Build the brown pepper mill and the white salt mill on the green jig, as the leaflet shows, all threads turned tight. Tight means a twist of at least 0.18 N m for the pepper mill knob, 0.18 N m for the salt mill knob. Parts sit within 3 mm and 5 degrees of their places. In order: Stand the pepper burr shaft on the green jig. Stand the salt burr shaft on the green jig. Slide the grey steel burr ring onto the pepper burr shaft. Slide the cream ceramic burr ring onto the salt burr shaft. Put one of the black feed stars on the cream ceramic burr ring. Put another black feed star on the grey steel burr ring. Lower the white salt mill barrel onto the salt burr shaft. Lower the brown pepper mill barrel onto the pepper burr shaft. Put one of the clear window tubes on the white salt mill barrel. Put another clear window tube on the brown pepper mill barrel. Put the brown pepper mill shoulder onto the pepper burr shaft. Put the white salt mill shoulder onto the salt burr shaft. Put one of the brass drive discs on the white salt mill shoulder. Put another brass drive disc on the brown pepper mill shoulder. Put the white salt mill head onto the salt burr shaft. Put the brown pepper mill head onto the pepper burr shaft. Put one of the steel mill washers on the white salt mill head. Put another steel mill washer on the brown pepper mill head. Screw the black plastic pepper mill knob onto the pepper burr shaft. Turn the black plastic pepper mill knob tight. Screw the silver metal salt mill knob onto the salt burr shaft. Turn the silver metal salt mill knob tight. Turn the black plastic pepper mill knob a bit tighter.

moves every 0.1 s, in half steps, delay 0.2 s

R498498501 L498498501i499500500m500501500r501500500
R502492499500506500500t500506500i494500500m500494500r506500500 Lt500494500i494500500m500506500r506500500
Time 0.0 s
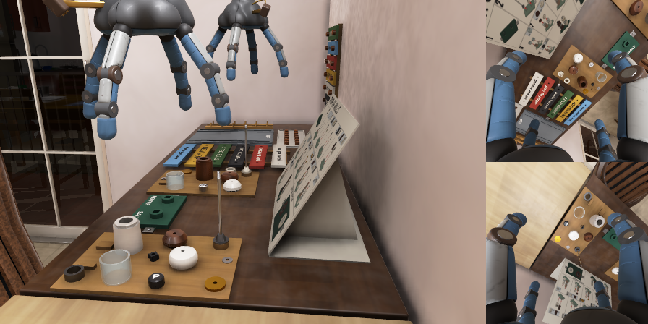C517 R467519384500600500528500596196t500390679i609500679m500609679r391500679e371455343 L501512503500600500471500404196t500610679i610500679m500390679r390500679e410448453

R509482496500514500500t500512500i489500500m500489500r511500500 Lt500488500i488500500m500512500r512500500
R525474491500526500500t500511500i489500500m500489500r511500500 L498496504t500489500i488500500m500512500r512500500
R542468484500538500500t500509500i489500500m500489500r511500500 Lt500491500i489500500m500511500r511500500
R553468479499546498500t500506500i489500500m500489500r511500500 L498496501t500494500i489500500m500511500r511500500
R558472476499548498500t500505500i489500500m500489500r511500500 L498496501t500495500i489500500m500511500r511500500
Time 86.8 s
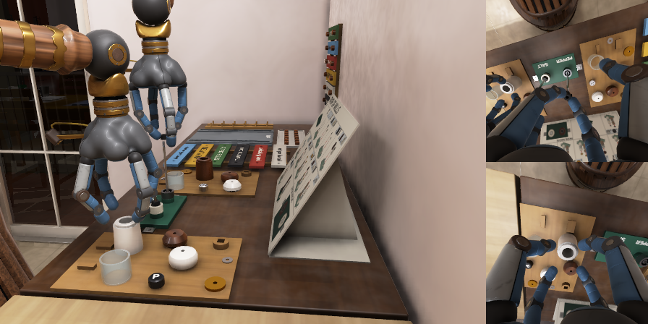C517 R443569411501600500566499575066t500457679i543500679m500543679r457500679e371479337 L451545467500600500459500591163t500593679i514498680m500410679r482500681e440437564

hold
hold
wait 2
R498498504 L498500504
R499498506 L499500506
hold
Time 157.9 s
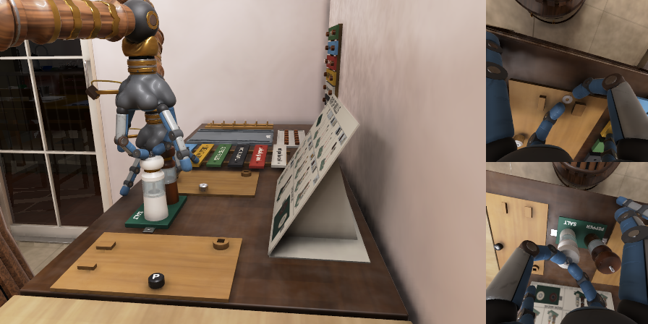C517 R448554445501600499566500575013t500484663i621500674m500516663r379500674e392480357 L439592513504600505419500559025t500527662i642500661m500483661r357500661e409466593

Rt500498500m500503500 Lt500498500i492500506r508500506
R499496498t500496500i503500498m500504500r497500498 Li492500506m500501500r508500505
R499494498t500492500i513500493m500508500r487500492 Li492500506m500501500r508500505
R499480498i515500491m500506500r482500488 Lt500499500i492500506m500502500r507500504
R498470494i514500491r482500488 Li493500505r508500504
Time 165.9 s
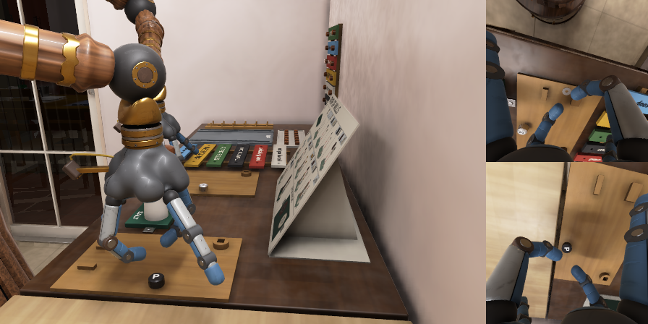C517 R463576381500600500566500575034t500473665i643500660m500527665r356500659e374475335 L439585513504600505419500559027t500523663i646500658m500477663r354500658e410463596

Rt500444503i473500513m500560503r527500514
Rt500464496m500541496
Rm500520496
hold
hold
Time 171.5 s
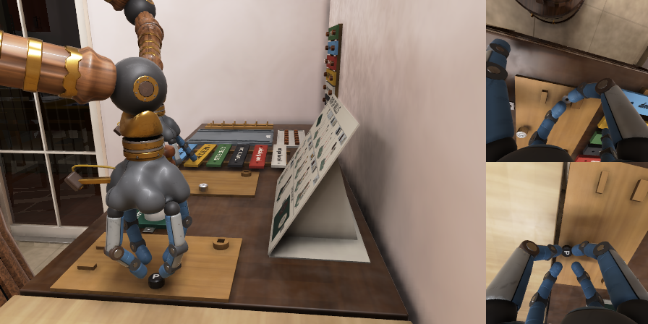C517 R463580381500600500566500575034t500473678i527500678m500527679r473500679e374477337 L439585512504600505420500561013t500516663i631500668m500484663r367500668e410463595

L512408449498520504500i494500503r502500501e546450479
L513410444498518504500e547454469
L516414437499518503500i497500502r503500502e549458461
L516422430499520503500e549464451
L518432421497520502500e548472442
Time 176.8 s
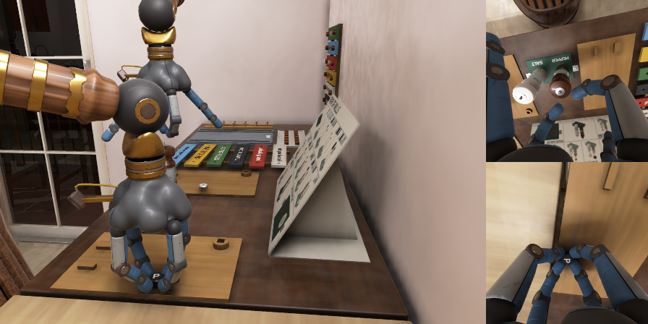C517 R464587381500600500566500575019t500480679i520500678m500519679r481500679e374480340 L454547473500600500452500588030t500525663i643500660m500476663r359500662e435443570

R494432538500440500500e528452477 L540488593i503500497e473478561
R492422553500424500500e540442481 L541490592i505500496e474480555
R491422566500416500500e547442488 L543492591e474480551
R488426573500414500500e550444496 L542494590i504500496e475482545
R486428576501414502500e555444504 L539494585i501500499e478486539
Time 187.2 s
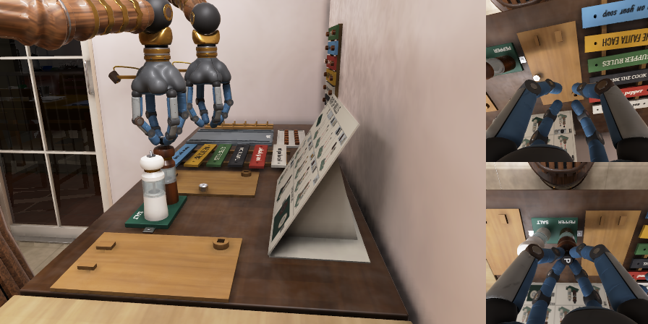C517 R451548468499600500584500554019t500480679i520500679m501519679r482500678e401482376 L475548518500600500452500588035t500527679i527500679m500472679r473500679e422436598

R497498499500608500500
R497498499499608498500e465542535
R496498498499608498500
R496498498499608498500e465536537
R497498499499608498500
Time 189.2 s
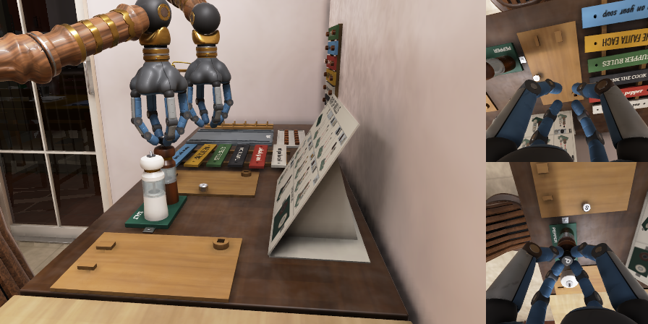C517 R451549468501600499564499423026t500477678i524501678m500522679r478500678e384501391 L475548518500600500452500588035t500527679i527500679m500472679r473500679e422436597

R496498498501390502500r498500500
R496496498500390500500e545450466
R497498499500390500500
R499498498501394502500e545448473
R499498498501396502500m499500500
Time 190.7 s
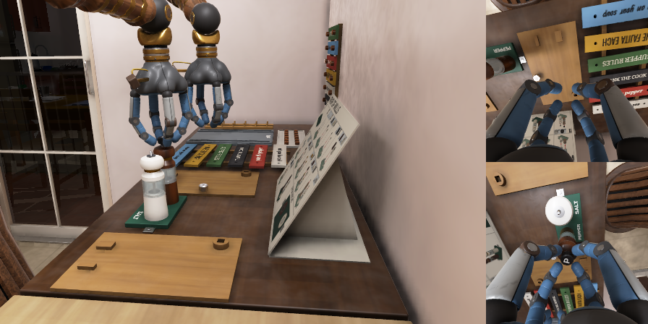C517 R451549468500600500443500582035t500473679i527500678m500527679r473500678e414462372 L475548518500600500452500588035t500527679i527500679m500472679r473500679e422436597

R497498499500400500500
R497498499500400500500
R498498497500400500500e520458506
R498498497500402500500
R497498499500404500500
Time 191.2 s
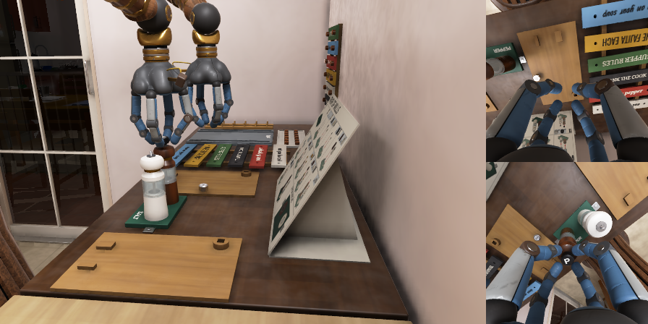C517 R451549468501600500400501501035t500473679i527500678m500527679r473500678e420450372 L475548518500600500452500588035t500527679i527500679m500472679r473500679e422435597

R497498499501430502500
R498498497501470502500
hold
hold
Rt500501500m500499500
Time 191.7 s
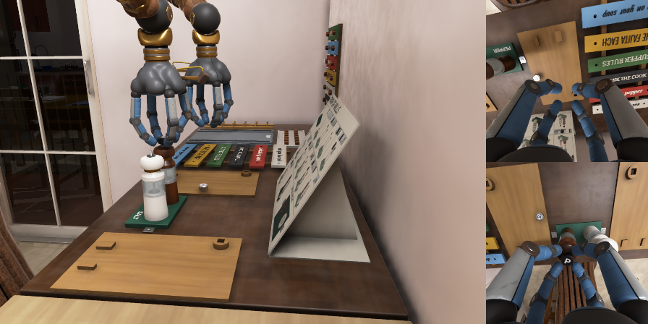C517 R451549468500600500417500444035t500473679i527500678m500527679r473500678e423443374 L475548518500600500452500588035t500527679i527500679m500472679r473500679e422436598

Rt500505500i496500501m500495500r504500501
hold
Rt500505500i495500500m500495500r505500500
Rt500505500i494500500m500494500r506500500
Rt500505500i494500500m500494500r506500500
Rt500501500i494500500m500499500r506500500
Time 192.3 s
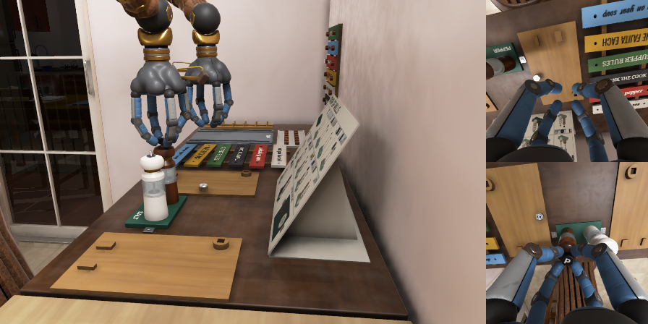C517 R451549468500600500417500444025t500478679i524500679m500523679r477500679e423443373 L475548518500600500452500588035t500527679i527500679m500472679r473500679e422436598

Rt500505497i494500496m500493496r506500496
Rt500510494i486500491m500484491r514500491
Rt500516491i478501486m500477486r521500486
Rt500516491i477501487m500476486r522500487
R497498499500526500500i478500487e499504503
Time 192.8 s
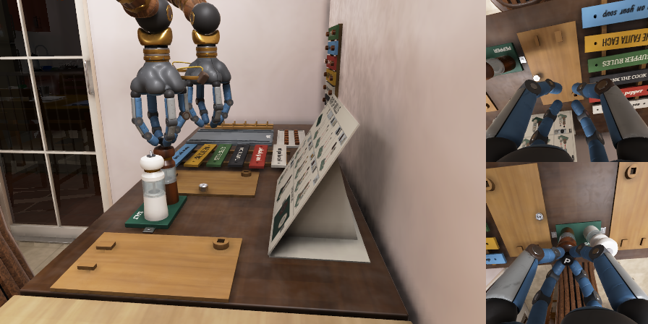C517 R451549468500600500417500444021t500480679i521500679m500521679r480500679e423443373 L475548518500600500452500588035t500527679i527500679m500472679r473500679e422436598

R497498499500566500500m501477487
R499498498500590500500
R498498497499596498500
R496498498499596498500e483536497
R497498499502598499500
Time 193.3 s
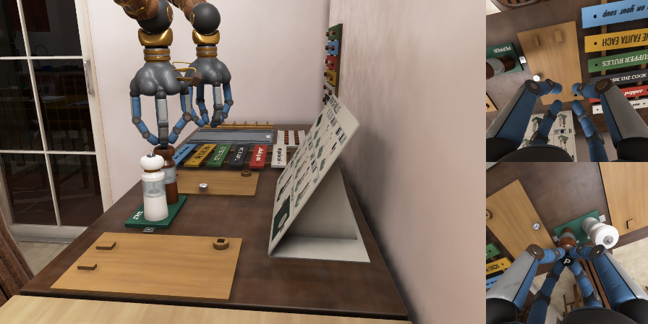C517 R451549468499600500401499483020t500481679i520500679m500520679r481500678e421447373 L475548518500600500452500588035t500527679i527500679m500472679r473500679e422436598

R497498499502600499500
R496498498500600500500e481540500
R497500499500600500500
R499498498500602500500
R496498498500602500500e476546506
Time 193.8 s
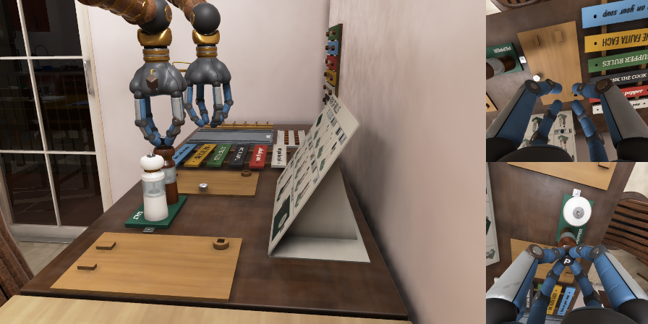C517 R451549468500600500428500570020t500481679i520500679m500520679r481500678e416458371 L475548517500600500452500588035t500527679i527500679m500472679r473500679e422436598

R496500498500600500500
R497500499500600500500
R497498499500604500500e472546516
R497498499500606500500
R499500498500606500500
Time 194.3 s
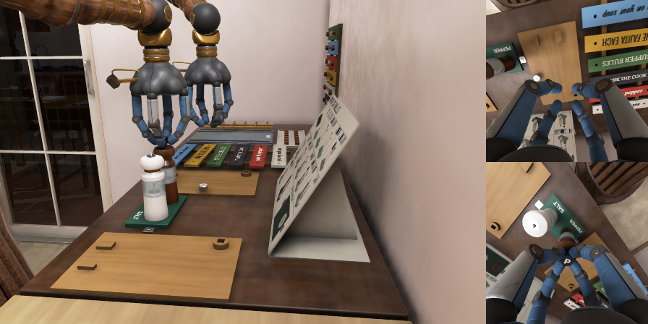C517 R451549468500600500517500599020t500481679i520500679m500520679r481500678e408472372 L475548518500600500452500588035t500527679i527500679m500472679r473500679e422436598

R499500498500606500500e467550522
R496498498499606498500
R497498499499604498500e465546527
R497500499500604500500
R499500498500606500500e464542533
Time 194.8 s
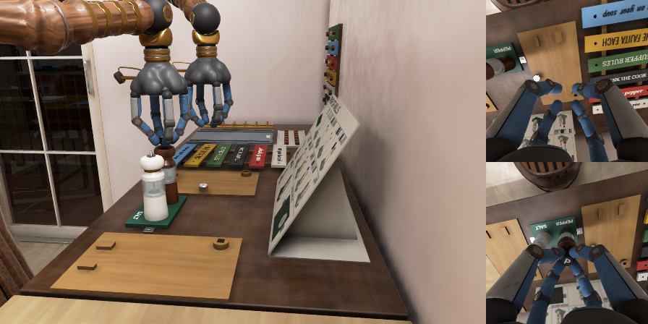C517 R451549468500600500593500537020t500481679i520500679m500520679r481500678e398485378 L475548518500600500452500588035t500527679i527500679m500472679r473500679e422436597

R497498499499606498500
R497500499499606498500e466538536
R496500498499606498500
R496498498499606498500e468532538
R497498499501606497500
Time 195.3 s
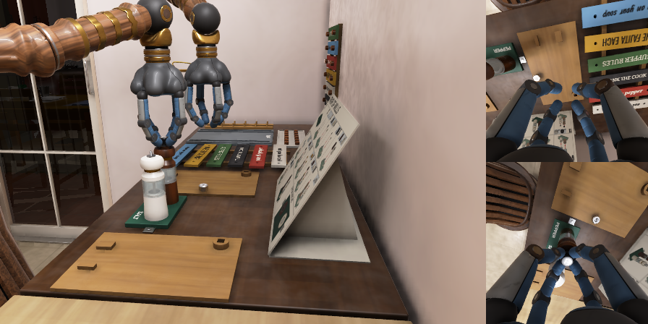C517 R451549468499600500581501441019t500481679i520500679m500520679r481500678e388498387 L475548518500600500452500588035t500527679i527500679m500472679r473500679e422436597

R499500498501602497500e474522536
R497498499500568500500
R497498499500526500500
hold
hold
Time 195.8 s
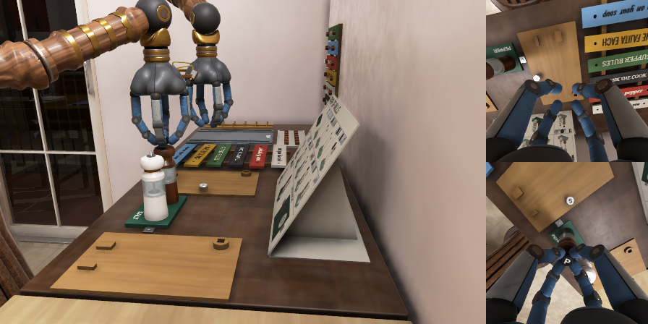C517 R451549468500600500504500400020t500481679i520500679m500520679r481500678e379505396 L475548518500600500452500588035t500527679i527500679m500472679r473500679e422436597

Rt500509495i487500493m500486493r513500493
R499498498500494500500t500502499i498500499m500497499r502500499
R499498498500486500500t500499500i501500500m500501500r499500500
R496500498500476500500t500499500i501500500m500501500r499500500
R496500498500442500500t500498499i502500499m501502499r499500499
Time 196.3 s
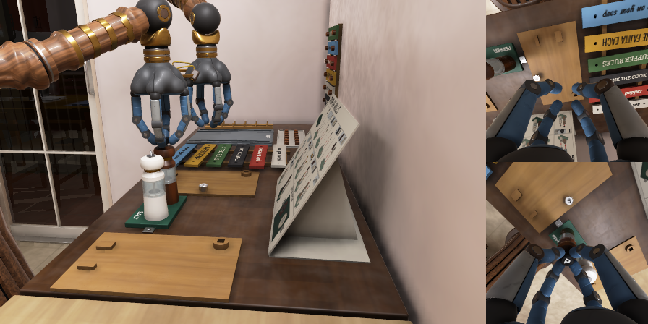C517 R451549468500600500505500400021t500480679i521500679m499521679r480500679e379505396 L475548517500600500452500588035t500527679i527500679m500472679r473500679e422436597

R499498498502410499500t500498499i502500499m501502499r498500499e532474465
R501498497502394499500t500494500i505500500m501505500r494500500
R498498497500388500500i505500500e544460457
R496498498500388500500i503500500m500503500
R498496497500388500500t500499500i501500500r499500500e547452462
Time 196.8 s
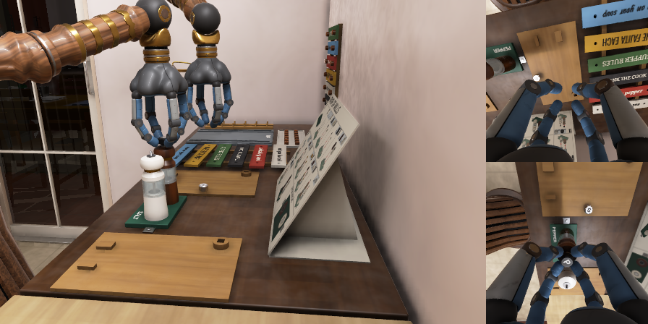C517 R451549468500600500570500429031t500475679i525500678m500525679r475500678e385501390 L475548517500600500452500588035t500527679i527500679m500472679r473500679e422436597

R499496498500390500500
R499498498501394502500e546448468
R497498499501394502500
R498496497500394500500
R498496497500394500500e542446480
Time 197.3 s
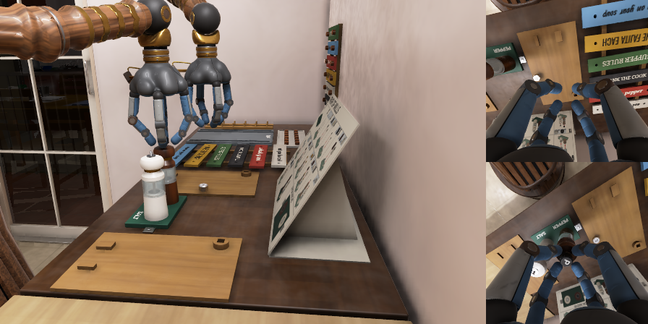C517 R451549468501600500597500526034t500473679i527500678m500527679r473500679e396488379 L475548518500600500452500588035t500527679i527500679m500472679r473500679e422436597

R499498498500394500500
R499498498501394502500
R497498499501396502500e537446490
R497496499500398500500
R496496498500398500500
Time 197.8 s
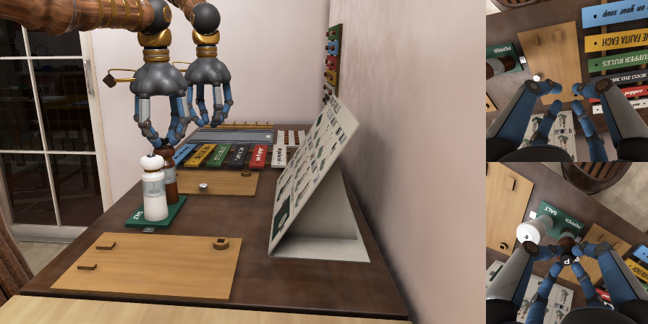C517 R451549468500600500529500596034t500473679i527500679m500527679r473500679e406474373 L475548518500600500452500588035t500527679i527500679m500472679r473500679e422436597

R498498497500398500500
R498498497500398500500e529450500
R497498499500400500500
R499498498500400500500
R497498499500402500500e523458506
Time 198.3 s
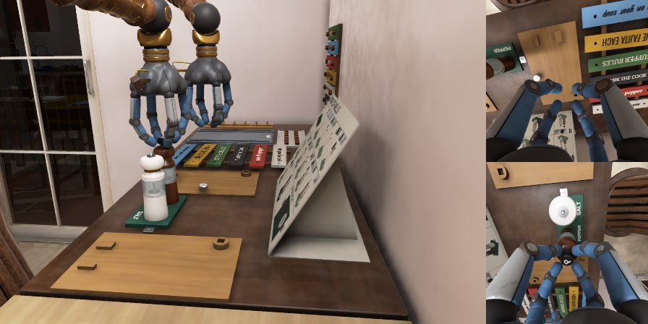C517 R451549468500600500436500577034t500473679i527500679m500527679r473500679e415460371 L475548517500600500452500588035t500527679i527500679m500472679r473500679e422435597

R496496498500404500500
R498496497500402500500
R499498498500402500500e519460507
R497498499500404500500
R497498499500412500500
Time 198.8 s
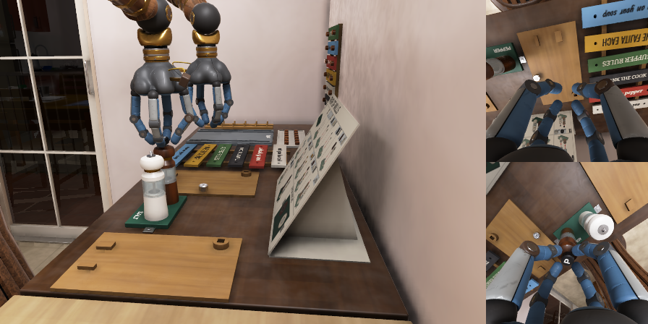C517 R451549468500600500400500494034t500473679i527500679m500527679r473500679e421449372 L475548518500600500452500588035t500527679i527500679m500472679r473500679e422436597

R498498497500448500500
hold
hold
hold
Rt500503500i497500500m500497500r503500500
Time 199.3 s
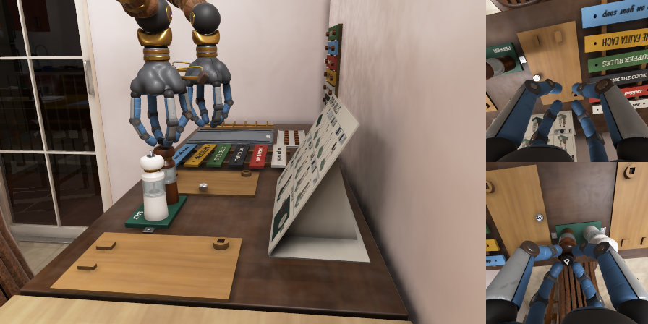C517 R451549468500600500416500446034t500473679i527500679m500527679r473500679e424442374 L475548518500600500452500588035t500527679i527500679m500472679r473500679e422436598

Rt500505500i496500500m500495500r504500500
Ri496500500m500495500r504500500
Rt500505500i495500500m500495500r505500500
Rt500505500i495500500m500495500r505500500
Rt500505500i495500500m500497500r505500500
Rt500501499i498500499m500497498r502500499
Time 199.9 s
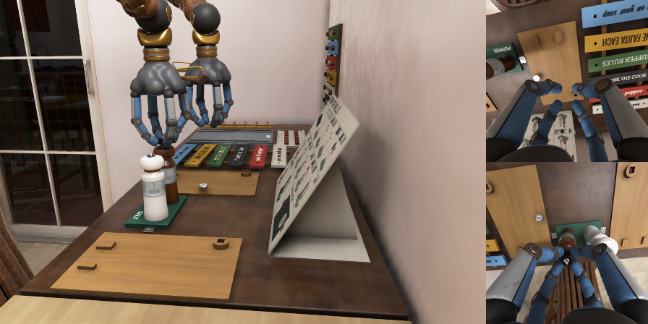C517 R451549468500600500416500446025t500478679i523500679m500522679r477500679e423442374 L475548518500600500452500588035t500527679i527500679m500472679r473500679e422436598

Rt500506496i490500494m500488493r510500494
Rt500512492i482500489m500480488r518500489
Rt500515491i479500487m500477487r521500487
R497498499500508500500
R497498499500544500500
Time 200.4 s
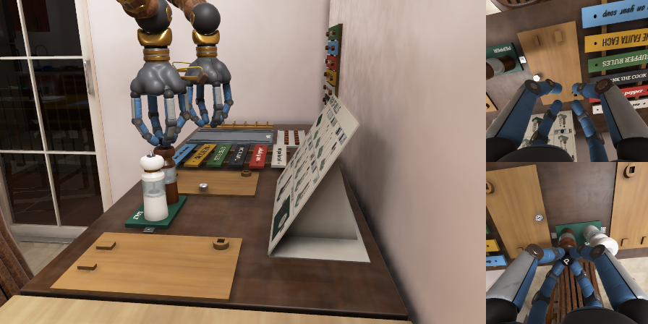C517 R451549468500600500416500446020t500481678i520500678m500520678r480500678e423442374 L475548518500600500452500588035t500527679i527500679m500472679r473500679e422436598

R496498498502580499500e488530496
R498498497502596499500
R498500497500598500500e483538497
R497498499500600500500
R497498499500600500500e483540499
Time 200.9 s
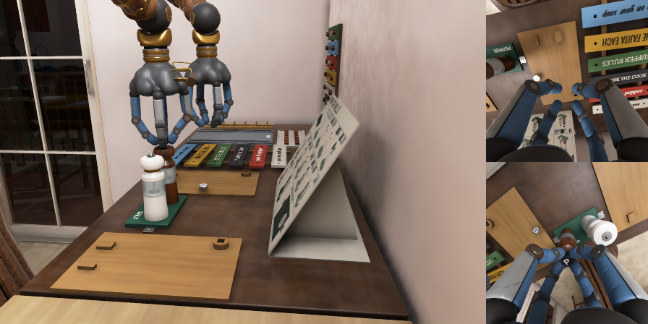C517 R451549468500600500400500494019t500481678i520500678m500520678r481500678e421448372 L475548518500600500452500588035t500527679i527500679m500472679r473500679e422435598

R497498499500600500500
R497498499500600500500
R497500499500600500500e476544504
R498500497500602500500
R498498497500602500500
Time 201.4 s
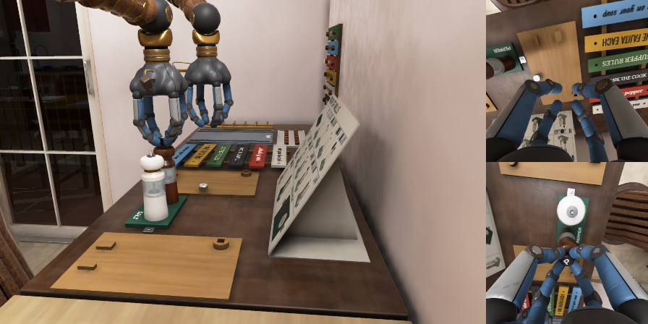C517 R451549468500600500438500578019t500481678i520500678m500520678r481500678e415460371 L475548518500600500452500588035t500527679i527500679m500472679r473500679e422436598

R497498499499600498500e475544509
R497500499499600498500
R497500499500602500500e471546514
R497498499500604500500
R499498498500606500500
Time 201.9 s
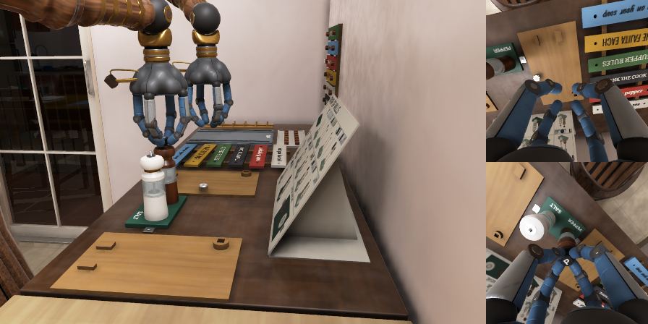C517 R451549468500600500529500596019t500481678i520500678m500520678r481500678e407473373 L475548517500600500452500588035t500527679i527500679m500472679r473500679e422436598

R498500497500606500500e467548522
R496500498499606498500
R497500499499606498500
R497498499500604500500e465544530
R496498498500604500500
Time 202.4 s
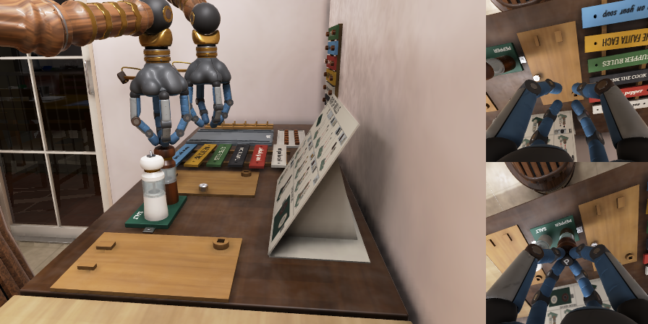C517 R451549468500600500597500526019t500481678i520500678m500520678r481500678e397487378 L475548518500600500452500588035t500527679i527500679m500472679r473500679e422436597

R499500498499606498500e465538535
R497498499499606498500
R497500499499604498500e468532538
R497500499499604498500
R497498499501606497500e472526538
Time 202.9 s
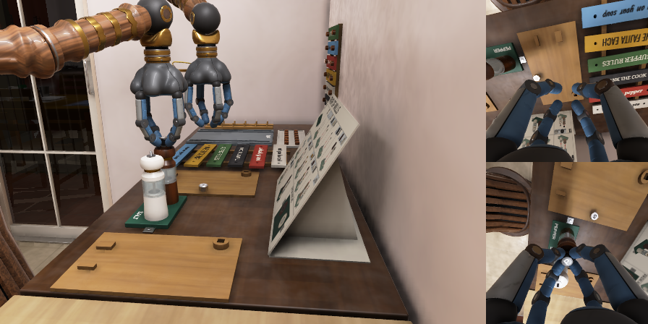C517 R451549468500600500573500432019t500481678i520500678m500520678r481500678e387499388 L475548518500600500452500588035t500527679i527500679m500472679r473500679e422436597

R496500498502586499500
R498500497500542500500i480499489m501479488r520501489
R499498498499510498500
hold
hold
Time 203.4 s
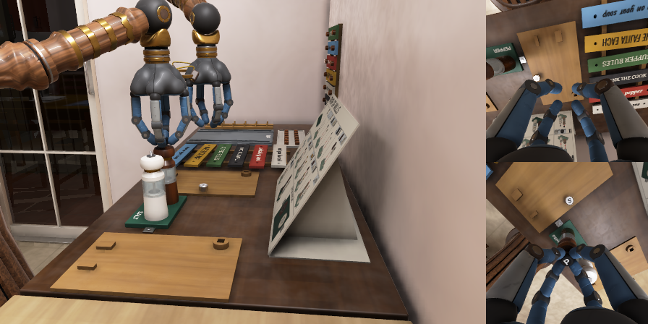C517 R451549468499600500503500400019t500481678i519500678m500520678r481500678e379505396 L475548518500600500452500588035t500527679i527500679m500472679r473500679e422436597

hold
R496500498500496500500t500508496i489499494m501488494r511501494
R496500498500494500500t500501500i499500500m500499500r501500500
R499498498500488500500t500499500i501500500m500501500r499500500
R499500498500476500500t500499500i501500500m500501500r499500500
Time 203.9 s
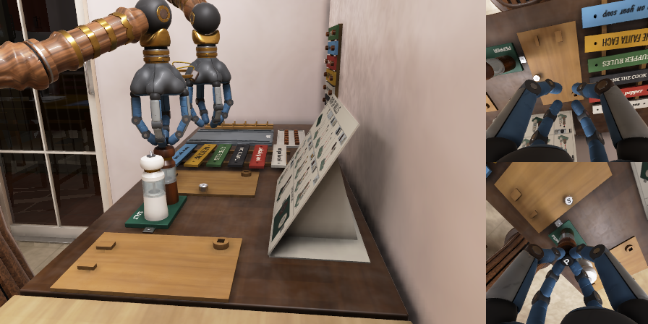C517 R451549468500600500504500400020t500481678i520500678m500520679r480500678e379505396 L475548517500600500452500588035t500527679i527500679m500472679r473500679e422436597

R499500498500442500500t500498499i502500499m501502499r499500499e522482479
R498498497500410500500t500497499i502500499m501502499r498500499
R498498497500394500500t500496499i504499499m501504499r496501499e540466459
R497498499500388500500t500497500i503500500m500503500
R498496497501388502500m500502500r498500500e545454459
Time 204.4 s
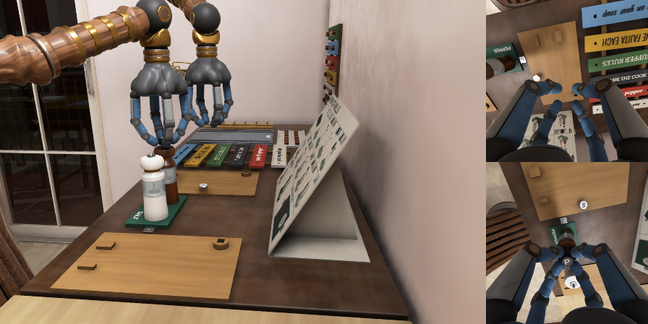C517 R451549468500600500554499416027t500477678i523501678m500523678r477499678e383502392 L475548518500600500452500588035t500527679i527500679m500472679r473500679e422436597

R498496497501388502500t500499501i501500501r499500501
R499498498501390502500t500499501i501500501m500501501r499500501e546450465
R497498499501392502500t500499501r499500501
R499498498500394500500e543448471
R497498499500394500500t500499500i501500500
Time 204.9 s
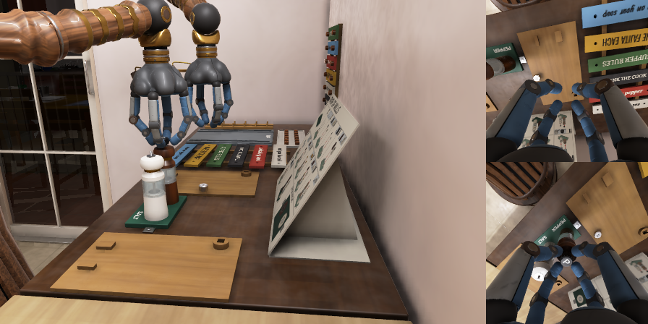C517 R451549468500600500600500507033t500474679i526500678m500526679r474500678e394490381 L475548517500600500452500588035t500527679i527500679m500472679r473500679e422436597

R499496498501394502500
R497496499501394502500e538444482
R498498497500396500500
R498498497500396500500
R497498499501398502500e533450492
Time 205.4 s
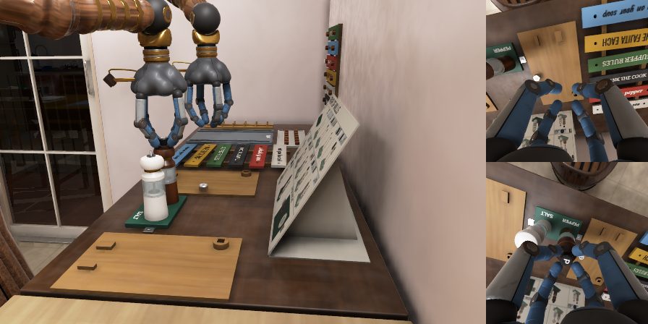C517 R451549468501600500546500589034t500473679i527500679m500527679r474500679e405476374 L475548518500600500452500588035t500527679i527500679m500472679r473500679e422436597

R497496499501398502500
R499496498500398500500
R498498497500400500500e529450500
R498498497500400500500
R499496498500400500500
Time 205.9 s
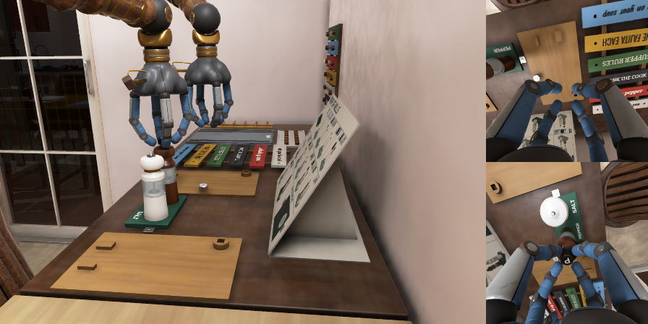C517 R451549468500600500452500588034t500473679i527500679m500527679r474500679e413463372 L475548518500600500452500588035t500527679i527500679m500472679r473500679e422436598

R497498499500402500500
R496498498500402500500e520460506
R496498498500402500500
R499496498500404500500
R499498498500404500500e515464509
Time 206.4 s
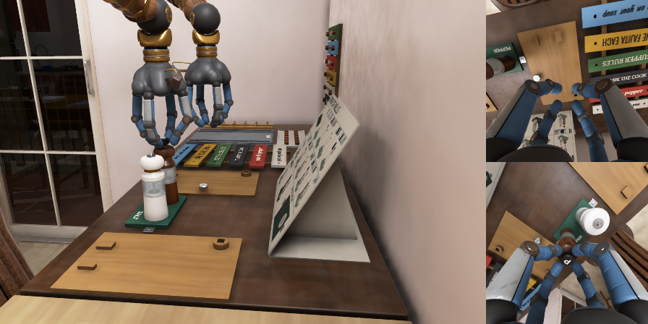C517 R451549468500600500401500511034t500473679i527500679m500527679r474500679e420450372 L475548517500600500452500588035t500527679i527500679m500472679r473500679e422436598

R498498497500412500500
R498498497500448500500
hold
hold
Rm500499499
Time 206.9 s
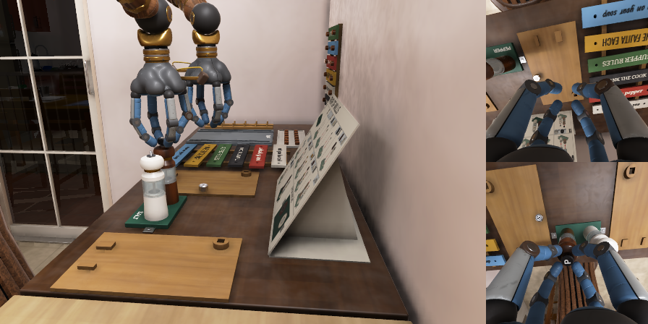C517 R451549468500600500416500445034t500473679i527500679m500527679r474500679e424442374 L475548518500600500452500588035t500527679i527500679m500472679r473500679e422435597

Rt500505500i496500500m500494499r505500500
Rm500495500
R497498499t500505500i496500500m500496500r505500500
Rt500505500i495500500m500495500r505500500
Rt500505500m500495500r505500500
Rt500500499i495500500m499500500r501500500
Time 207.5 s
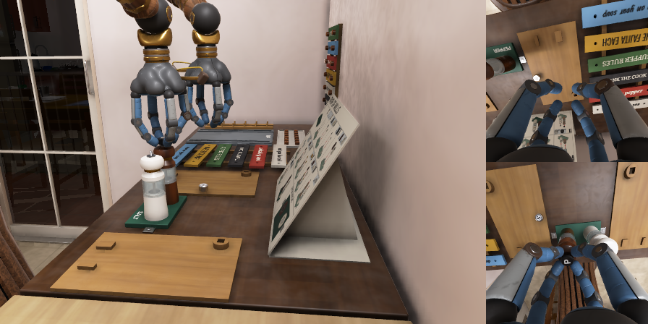C517 R451549468500600500416500446025t500478679i524500679m500522679r478500679e424442374 L475548518500600500452500588035t500527679i527500679m500472679r473500679e422435597

Rt500504497i495500497m500493496r506500496
Rt500509494i487500492m500485491r514500491
Rt500515492i480500487m500478487r522500487
Rt500515492m500478487
R496498498502524499500i480500489m500479488
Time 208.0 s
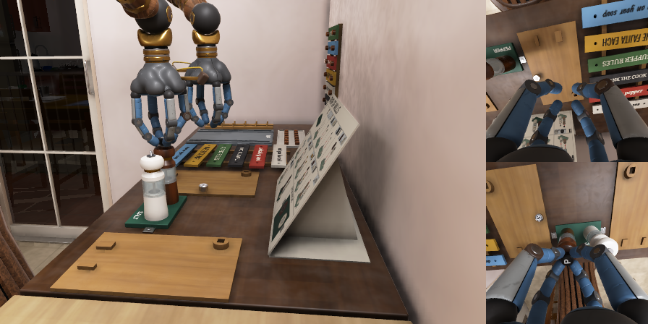C517 R451549468500600500416500446020t500480678i520500678m500520678r481500678e424442374 L475548517500600500452500588035t500527679i527500679m500472679r473500679e422435597

R496498498502564499500e492520496
R498498497500590500500r521500488
R499500498500596500500
R499498498500596500500
R497498499500598500500e483538499
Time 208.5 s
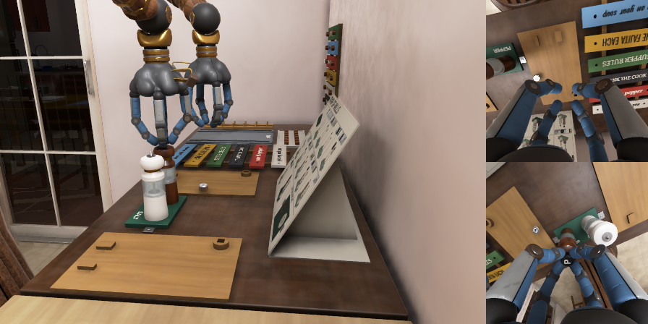C517 R451549468500600500400500493019t500481678i520501678m500520678r481500678e422446373 L475548518500600500452500588035t500527679i527500679m500472679r473500679e422436598

R497500499500600500500
R497500499500600500500
R496498498500600500500e478542500
R496498498500600500500
R497500499500600500500
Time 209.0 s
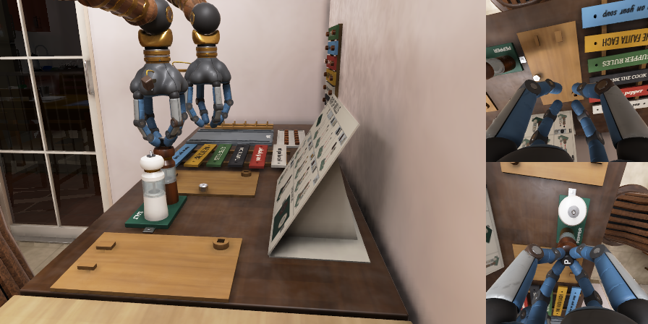C517 R451549468500600500436500577019t500481678i520501678m500520678r481500678e416458372 L475548518500600500452500588035t500527679i527500679m500472679r473500679e422435598

R497500499500602500500e476544506
R499498498499602498500
R499498498499602498500
R497500499502604499500
R496500498502604499500e468550516
